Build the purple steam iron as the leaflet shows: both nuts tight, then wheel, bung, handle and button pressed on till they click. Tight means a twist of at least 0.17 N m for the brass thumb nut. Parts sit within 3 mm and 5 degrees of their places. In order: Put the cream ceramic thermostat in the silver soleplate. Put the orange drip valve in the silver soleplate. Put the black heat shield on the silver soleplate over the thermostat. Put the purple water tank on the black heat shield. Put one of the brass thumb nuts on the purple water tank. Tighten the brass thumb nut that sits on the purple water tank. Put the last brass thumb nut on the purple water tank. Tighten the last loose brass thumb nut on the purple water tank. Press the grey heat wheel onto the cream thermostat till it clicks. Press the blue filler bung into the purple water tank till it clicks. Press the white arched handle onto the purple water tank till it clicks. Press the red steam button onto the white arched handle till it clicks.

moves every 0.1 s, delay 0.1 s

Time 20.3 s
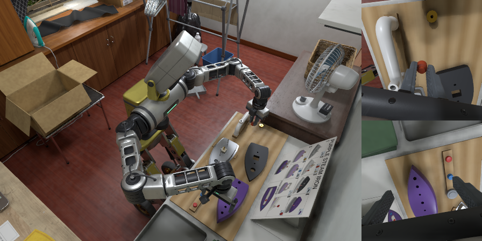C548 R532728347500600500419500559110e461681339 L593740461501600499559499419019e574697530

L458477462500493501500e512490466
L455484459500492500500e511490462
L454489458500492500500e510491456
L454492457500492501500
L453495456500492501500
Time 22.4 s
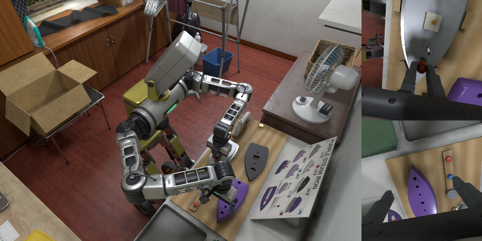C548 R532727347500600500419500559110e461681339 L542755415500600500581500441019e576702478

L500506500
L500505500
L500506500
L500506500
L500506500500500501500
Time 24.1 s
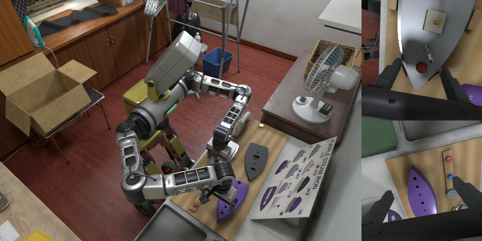C548 R532728346500600500419500559110e461681339 L542760415500600500581500441099e576705478

hold
L500500500
L500497500
L500491500
L501479500
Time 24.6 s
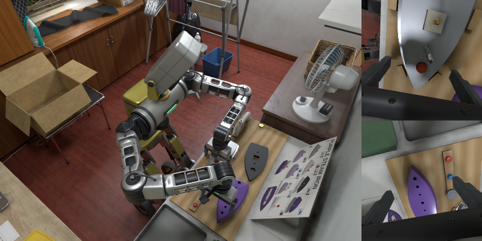C548 R532728346500600500419500559110e461681339 L542759415500600500581500441110e576704478

L502465500
L507458500500499500500
L517461500500498500500e501476505
L530472499500496500500
L545486498500495500500
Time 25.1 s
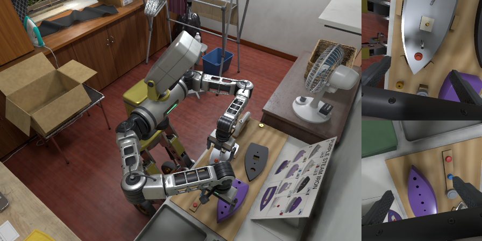C548 R532727347500600500419500559110e461680339 L547741414500600500582500443110e577694481

L556499498500493500500
L562509497500493500500
L562516497500493499500
L560522498500493499500
L552525498500494499500
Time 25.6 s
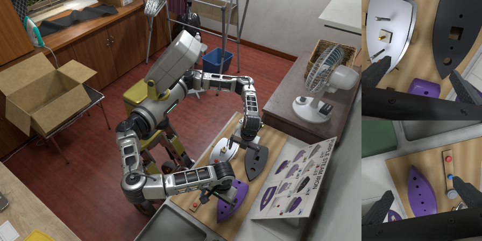C548 R532728346500600500419500559110e461680339 L577743413499600500588501453110e578697485

L538528498500495499500
L523527499
L510521499
L502513499
L499506499
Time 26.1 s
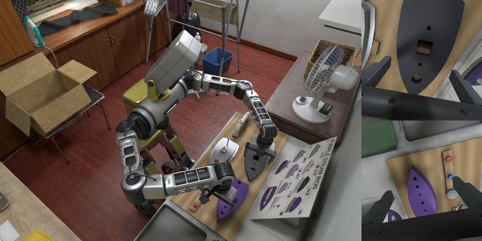C548 R532727347500600500419500559110e461680339 L592756413500600500591500458110e578702483

hold
hold
L499505501500499500500
L499511501e500503502
L499516501e500503502
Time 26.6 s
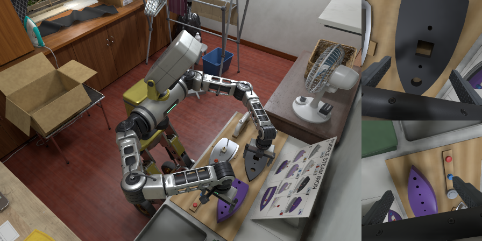C548 R532728347500600500419500559110e461681339 L591759413500600500591500459110e578703484

L499515500
L499512500
L500508500
L500504500
hold
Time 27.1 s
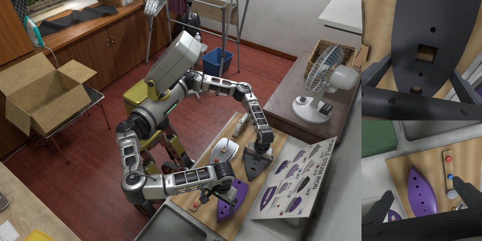C548 R532727346500600500419500559110e461681339 L591764413500600500591500459110e578705484

hold
L500500500500500500486
hold
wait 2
L500499500
L500494500
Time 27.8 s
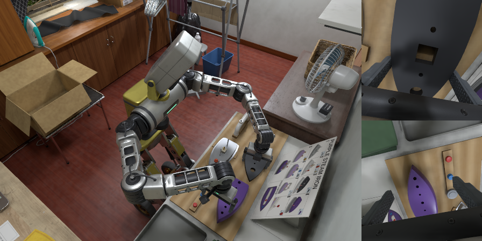C548 R532728347500600500419500559110e461681339 L591764413500600500591500459105e578705484

L500487500
L499475500
L495464501
L486459504500502500500
L476462507500504500500
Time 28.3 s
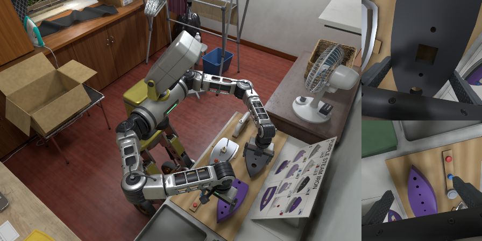C548 R532728346500600500419500559110e461681339 L587748414500600500591500457105e578699485

L462468510500506500500
L452474513501507501500e502488512
Re500501500 L446480515501508501500e501488508
L445485514500508501500
L449492513501507500500
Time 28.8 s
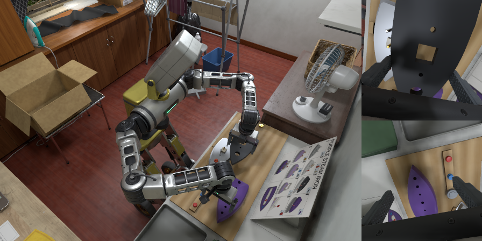C548 R532728346500600500419500559110e461681339 L564737420500600499585499447105e579693490

L457497511501506500500
L468507508500505501500
L479515505
L490516503500501501500
L497512501
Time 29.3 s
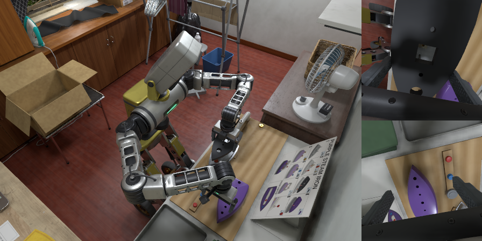C548 R532727347500600500419500559110e461681339 L549741424500600500581500441105e579695489

L500506500
L500502500
hold
L500500500
hold
L500501499
L500503499
L500505500
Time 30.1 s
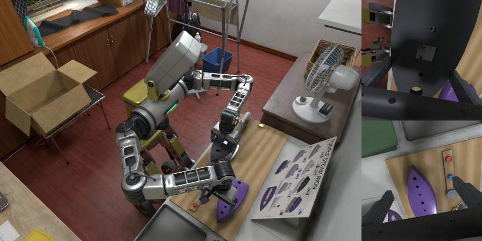C548 R532728347500600500419500559110e461681339 L549743424500600499581500441105e579697489

L500505500
L500505500
L500506500
L500506500
L500506500
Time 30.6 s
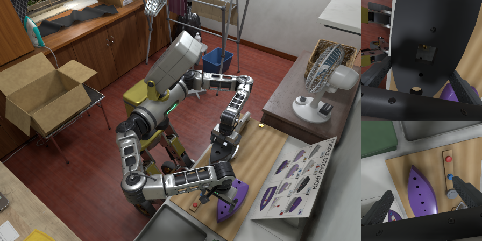C548 R532728346500600500419500559110e461681339 L549746424500600500581500441105e579698490

L500505500
L500505500
L500505500
L500506500
L500506500
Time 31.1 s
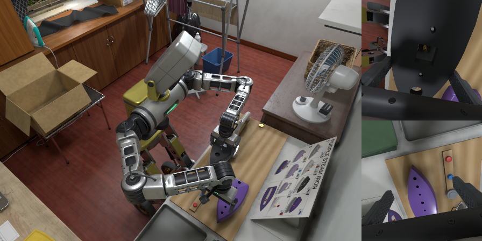C548 R532728346500600500419500559110e461681339 L549749424500600499581500441105e579700490

L500506500
L500506500
L500505500
L500505500
L500505500
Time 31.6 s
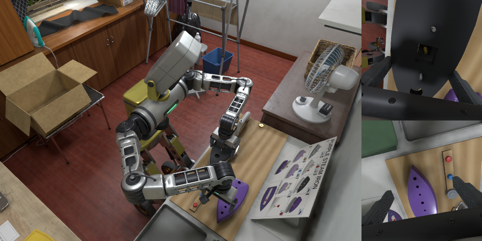C548 R532728346500600500419500559110e461681339 L549752424500600500581500441105e579702490

L500506500e500499500
L500506500
L500505500
L500505500
L500506500
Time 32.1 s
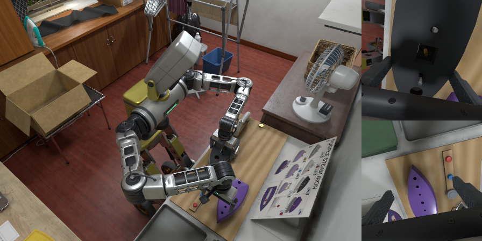C548 R532728347500600500419500559110e461681339 L549755424500600499581500441105e579702490

L500506500
L500505500
L500505500
L500506500
L500505500
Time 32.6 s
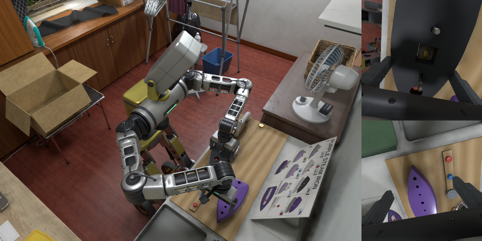C548 R532728347500600500419500559110e461681339 L549759424500600500581500441105e579704490

L500503500
hold
hold
R503505503 L500501500500500500514
R508511506 L500500500
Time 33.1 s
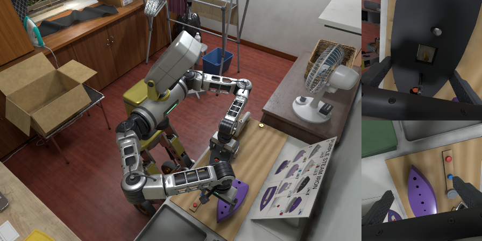C548 R532728347500600500419500559110e461681339 L549759424500600500581500441107e579704490

R516520512 L500494500
R523528518499499500500 L501485501
R528535523 L508475507
R531537524500499500500 L517469514
R528534521 L530469524
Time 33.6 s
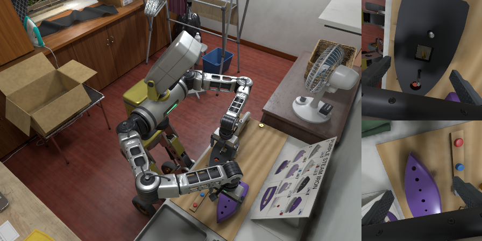C548 R545743357499600500418500558110e474687343 L552750427500600499581500441110e580700494

R522527517500499499500 L541473533
R514518512 L548478539
R509511507 L550481540e494490547
R504505503 L551483540
L550484540
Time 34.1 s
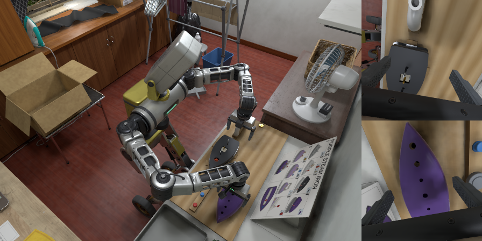C548 R552753362500600500418500557110e482691346 L577738447499600499581500441110e578695518

L550485541
L551486540
L550487539
L548488538501500499500
L541489533
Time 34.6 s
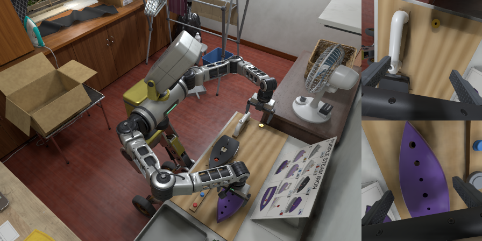C548 R552753362500600500418500557110e482691346 L604731468499600499581500441110e573694531

L533491526e497493505
L522494517e498494503
L514497510
L507499505
hold
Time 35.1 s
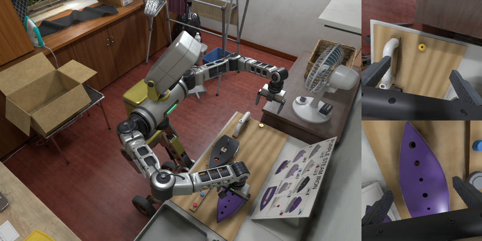C548 R552752362500600500418500557110e482691346 L615728477500600500581500441110e573692532

hold
hold
R500509501
R500517501
R500523501
R500523500
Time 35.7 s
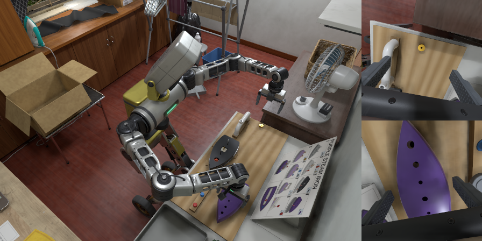C548 R552758363500600500418500557110e482694346 L615728477500600500581500441110e573692532

R500519500
R500512500
R500505500
hold
hold
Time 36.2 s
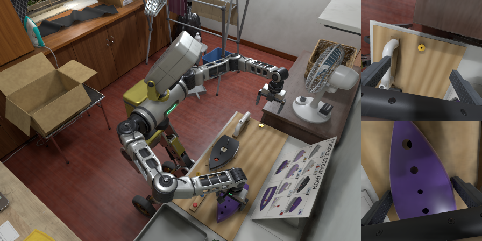C548 R552764363500600500418500557110e483697347 L615728477500600500581500441110e573692532

R500500500500500500484
hold
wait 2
R500499499
R500494499
R500486500
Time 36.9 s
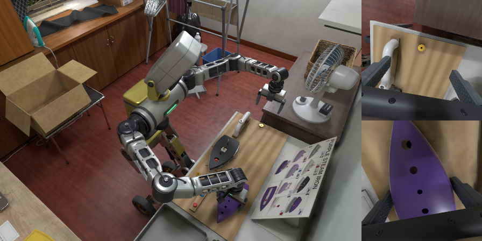C548 R552764362500600500418500557104e482697346 L615728477500600500581500441110e573692532

R500473503
R500463507
R499461519e502478503
R499464532e508479507
R499471546500501500500e511482510
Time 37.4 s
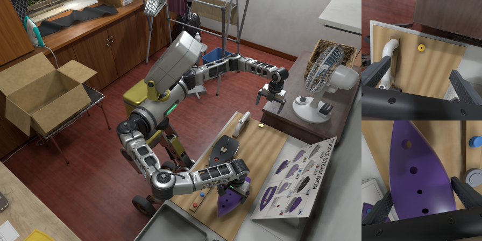C548 R552748368500600500418500557104e483688348 L615728477500600500581500441110e573692532

R498477555
R498482559
R498486560
R498490560500501501500
R498492560
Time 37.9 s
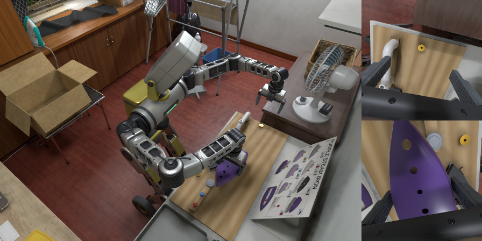C548 R551738398500600499418501558104e494682357 L615728477500600500581500441110e573692532

R498495556501501500500
R498499550
R498507537
R499513525
R499515512
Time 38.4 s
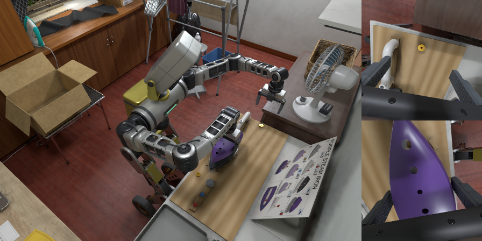C548 R550738423500600500419500559104e503681369 L615728477500600500581500441110e573692532

R500512504
R500507500
hold
hold
hold
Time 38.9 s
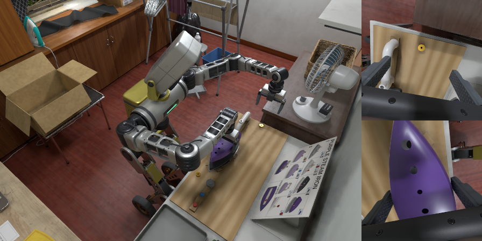C548 R549743425500600500419500559104e504683370 L615728477500600500581500441110e573692532

R500500500
R500501500
R500503500
R500505500
R500505500
R500505500
R500505500
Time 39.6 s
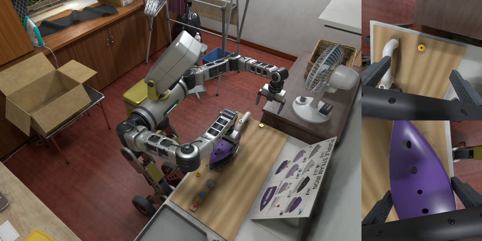C548 R549745425500600500419500559104e504684369 L615728477500600500581500441110e573692532

R500506500
R500506500
R500505500
R500505500
R500505500
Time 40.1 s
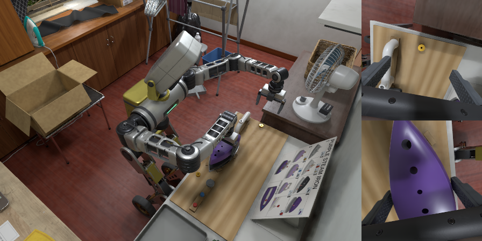C548 R550748425500600500419500559104e504686369 L615728477500600500581500441110e573692532

R500505501
R500505501
R500506500
R500506499
R500505500
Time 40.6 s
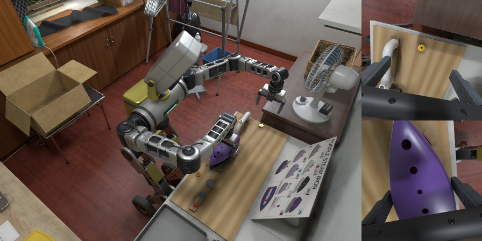C548 R550751425500600500419500559104e505688369 L615728477500600500581500441110e573692532

R500505500
R500505500
R500505500
R500505500
R500505500
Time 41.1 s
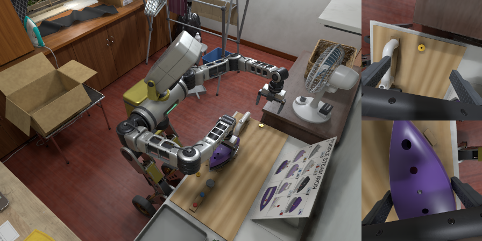C548 R549754425500600500419500559104e505689370 L615728477500600500581500441110e573692532

R500503500
hold
hold
R500501500500500500514
hold
hold
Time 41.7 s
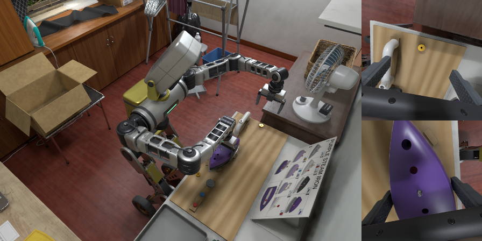C548 R550755425500600500419500559110e505690370 L615728477500600500581500441110e573692532

hold
R499496500
R500490500
R499478499500499500500
R497464497500496500500e494477497
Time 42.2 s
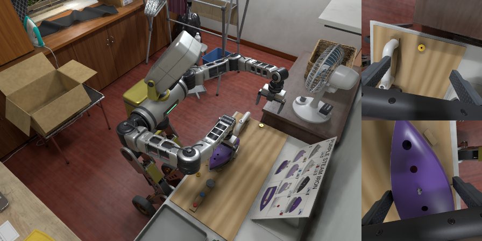C548 R549751425500600500419500559110e504687369 L615728477500600500581500441110e573692532

R489457490500488500500e488475490
R480457481500477500500
R470464473500467500500
R464471468500460501500
R461481465500456501500
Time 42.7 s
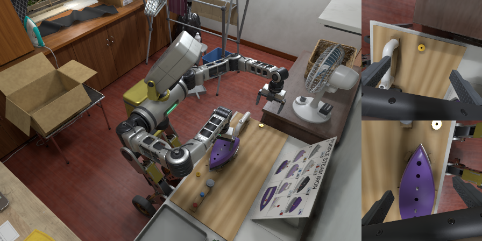C548 R537731414501600500401501516110e492678358 L615728477500600500581500441110e573692532

R461490464500455501500
R464502467500459501500
R470516473500466501500
R478533480500475500500
R486548488499484500500e485526488
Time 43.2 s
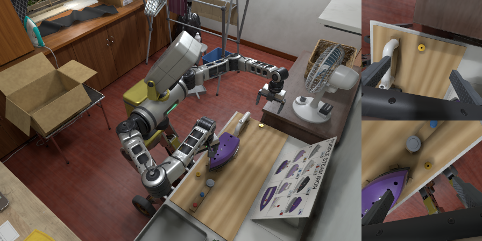C548 R520735399501600501413501451110e474686343 L614728477500600500581500441110e573692532

R493552494499492501500e494523494
R497546498500497501500
R499534499
R500522499
R500512500
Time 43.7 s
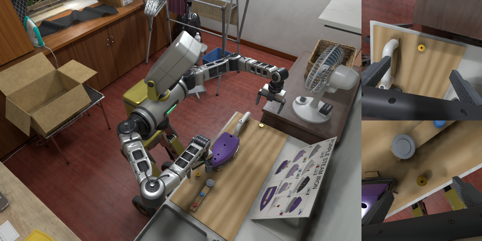C548 R519755397500600500417500444109e473696341 L614728477500600500581500441110e573692532

hold
hold
hold
hold
R501503500499500502460
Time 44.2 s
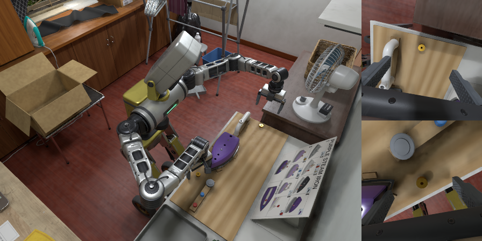C548 R518756397501600501417502444109e472696341 L614728477500600500581500441110e573692532

R501503500499500502460
R500502500499500501460
R499499500500501500477
hold
R500500500500500501500
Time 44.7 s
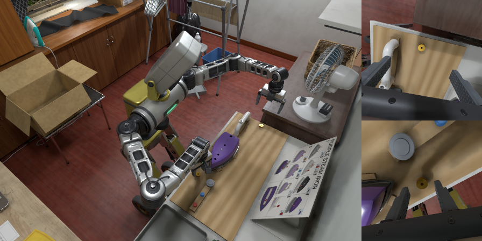C548 R518757397500600500417501445046e473697341 L615728477500600500581500441110e573692532

R501503500
R500507500
R500512500
R500515500
R500513500
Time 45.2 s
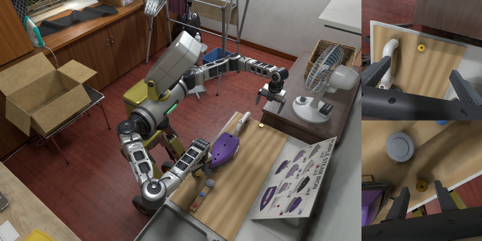C548 R518763397500600500417500444046e473699341 L615728477500600500581500441110e573692532

R500509500
R500505500
hold
hold
hold
R500500500500500500469
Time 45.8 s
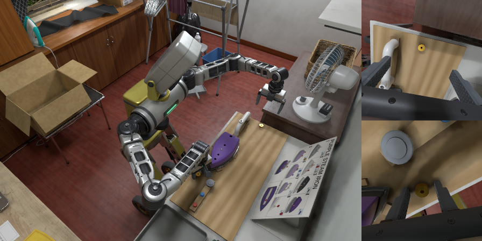C548 R518764397500600500417500444046e473701342 L615728477500600500581500441110e573692532

hold
hold
hold
R500497501500499500500
R500491501500496500500
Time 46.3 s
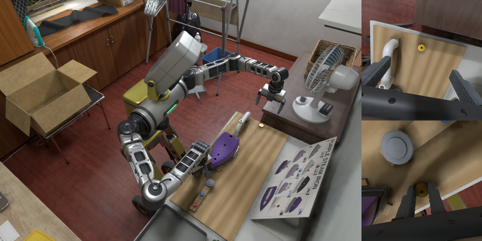C548 R518764397500600500417500444023e473700342 L615728477500600500581500441110e573692532

R501480501500490500490
R502467501500482500500
R508460506500476500500
R516460514500471500500
R527466523500468500500
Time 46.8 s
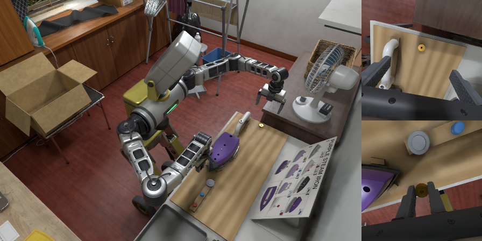C548 R522747400500600500442500419023e477692344 L614728477500600500581500441110e573692532

R535474531500465500500
R540481535500463500500
R541486535500464500500e540492536
R537490532500468499500e533491535
R531494527500473499500e526495531
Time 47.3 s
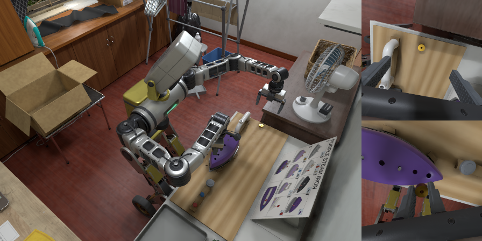C548 R542737417499600500502500400023e498687361 L615728477500600500581500441110e573692532

R522499519500480499500e518500523
R513504510500487499500e510503513
R506506504500493499500e505504506
hold
hold
